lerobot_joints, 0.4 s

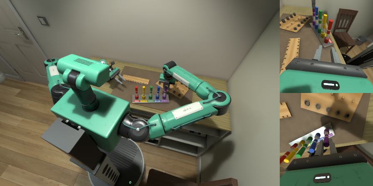R joints 109 50 -111 112 -81 80 -131, 536 -239 161, 0 -1 -100, 18 -98 1, 19. L joints 69 60 -84 116 -46 44 -70, 465 104 135, -13 -89 -44, -99 15 0, 30. Torso joints 649. Base. Camera -183 -379 1044, 53 27 -80, 44 -90 -1
{"right_j1.pos": 109.0, "right_j2.pos": 49.5, "right_j3.pos": -110.8, "right_j4.pos": 112.0, "right_j5.pos": -81.3, "right_j6.pos": 80.0, "right_j7.pos": -131.2, "right_grip.pos": 18, "left_j1.pos": 68.7, "left_j2.pos": 59.6, "left_j3.pos": -83.8, "left_j4.pos": 116.4, "left_j5.pos": -46.5, "left_j6.pos": 44.3, "left_j7.pos": -70.5, "left_grip.pos": 27, "t1.pos": 648.8, "forward.pos": 0.0, "left.pos": 0.0, "turn_left.pos": 0.0}

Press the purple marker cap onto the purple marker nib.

{"right_j1.pos": 109.0, "right_j2.pos": 50.0, "right_j3.pos": -110.5, "right_j4.pos": 112.5, "right_j5.pos": -81.1, "right_j6.pos": 80.3, "right_j7.pos": -131.1, "right_grip.pos": 27, "left_j1.pos": 68.9, "left_j2.pos": 59.8, "left_j3.pos": -83.8, "left_j4.pos": 116.8, "left_j5.pos": -46.6, "left_j6.pos": 44.1, "left_j7.pos": -70.2, "left_grip.pos": 27, "t1.pos": 648.6, "forward.pos": 0.0, "left.pos": 0.0, "turn_left.pos": 0.0}
